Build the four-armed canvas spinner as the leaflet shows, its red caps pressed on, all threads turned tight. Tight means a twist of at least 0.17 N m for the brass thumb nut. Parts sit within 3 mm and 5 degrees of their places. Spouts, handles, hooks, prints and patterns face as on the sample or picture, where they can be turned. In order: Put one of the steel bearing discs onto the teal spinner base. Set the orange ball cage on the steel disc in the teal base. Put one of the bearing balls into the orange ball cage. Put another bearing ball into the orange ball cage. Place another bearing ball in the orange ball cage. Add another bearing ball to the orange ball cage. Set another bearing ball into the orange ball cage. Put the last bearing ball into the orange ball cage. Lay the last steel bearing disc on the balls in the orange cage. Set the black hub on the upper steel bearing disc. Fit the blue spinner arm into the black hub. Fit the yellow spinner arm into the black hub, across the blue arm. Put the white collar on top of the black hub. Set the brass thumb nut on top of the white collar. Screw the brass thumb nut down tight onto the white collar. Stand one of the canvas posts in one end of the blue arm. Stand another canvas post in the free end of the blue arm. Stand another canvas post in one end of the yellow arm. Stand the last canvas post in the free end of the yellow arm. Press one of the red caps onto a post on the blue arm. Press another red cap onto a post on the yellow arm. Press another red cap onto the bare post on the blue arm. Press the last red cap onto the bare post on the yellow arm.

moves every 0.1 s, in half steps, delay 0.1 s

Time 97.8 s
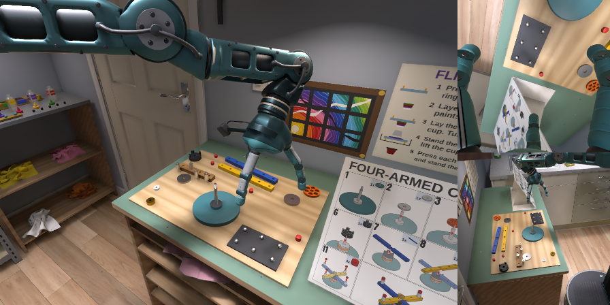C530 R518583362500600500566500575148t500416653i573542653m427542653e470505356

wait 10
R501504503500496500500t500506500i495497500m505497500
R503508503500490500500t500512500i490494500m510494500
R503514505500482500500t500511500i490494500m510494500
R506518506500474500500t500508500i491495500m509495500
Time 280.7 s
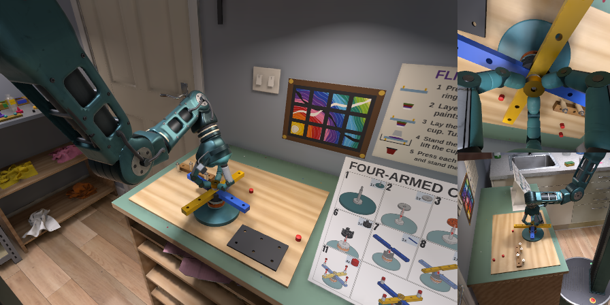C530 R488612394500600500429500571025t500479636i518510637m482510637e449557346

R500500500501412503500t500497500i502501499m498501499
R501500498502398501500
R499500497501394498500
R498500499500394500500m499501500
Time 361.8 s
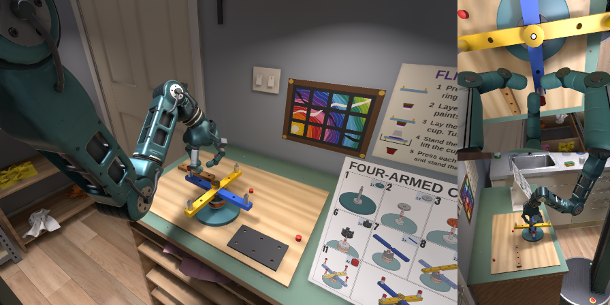C530 R480603403499600500403499477021t500481636i516509637m484509637e446580346

R582506449499536497500
R580506451498536499500
R580504451500536500500
R580504451501534498500
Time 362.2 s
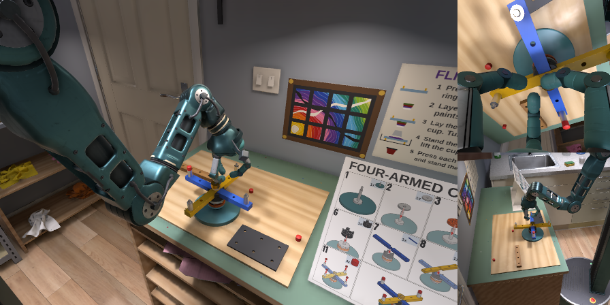C530 R498604393499600500400499504021t500481636i516509637m484509637e452580344

R580506451499534497500
R580510451498536499500
R577524452500536500500
R575542453499534497500
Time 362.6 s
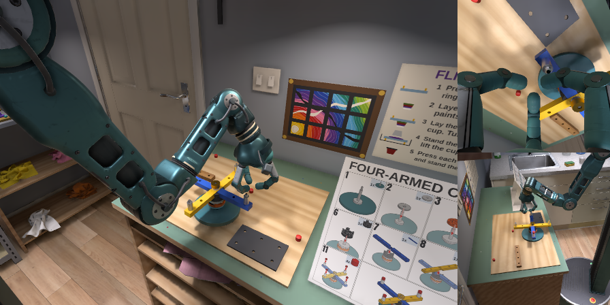C530 R515606382499600500405499530021t500481636i516509637m484509637e459579344

R571556456499532497500
R566562459501530498500
R561562461501526498500
R556556466499524497500
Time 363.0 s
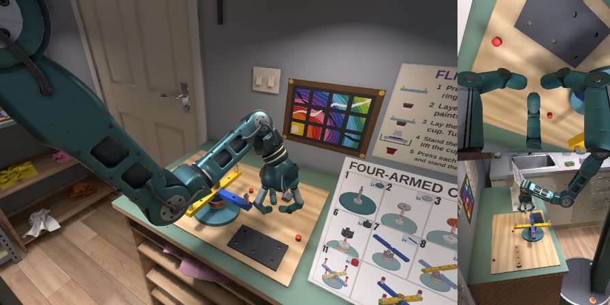C530 R529617374499600500413499549021t500481636i516509637m484509637e466577342

R540542473498518499500
R527526484500512500500
R511512491501506498500
R503504497
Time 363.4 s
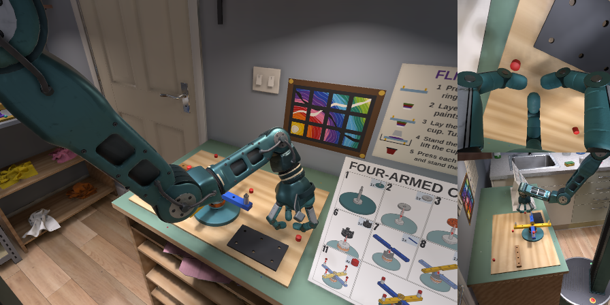C530 R539626368499600500421499561021t500481636i516509637m484509637e471575342

hold
hold
R508500496
R516502491
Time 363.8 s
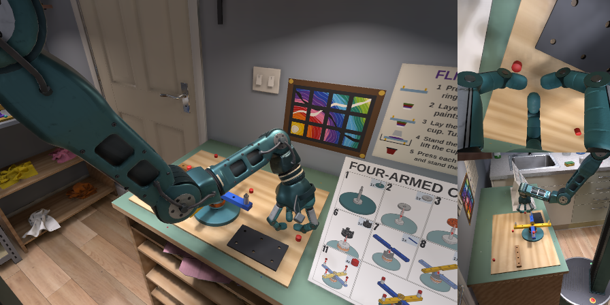C530 R539627368500600500421500562021t500481636i516509637m484509637e471575341

R525504483
R528508480
R522518484
R511530493
